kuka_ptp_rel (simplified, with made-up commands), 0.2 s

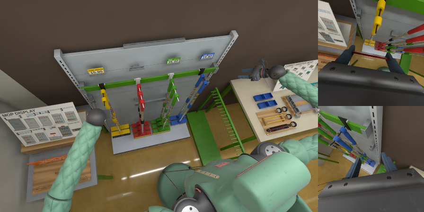R joints 73 109 -73 126 103 -42 -12, 564 -588 471, 65 31 -70, 43 -90 0, 60. L joints 82 74 -74 121 76 -76 33, 719 393 459, 46 -9 -88, -26 -96 -3, 89. Torso joints 858. Base. Camera 295 339 1355, 32 -27 -91, -48 -87 9

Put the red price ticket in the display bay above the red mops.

R: PTP_REL {A1 -0.04, A2 0.04, A3 -0.14, A4 0.04, A5 -0.05, A6 0.17, A7 -0.05}
L: PTP_REL {A1 1.58, A2 -4.81, A3 0.54, A4 -0.41, A5 -0.88, A6 -3.38, A7 3.69}
L: GRIP(79.3)
SET_torso({t1 1.4})
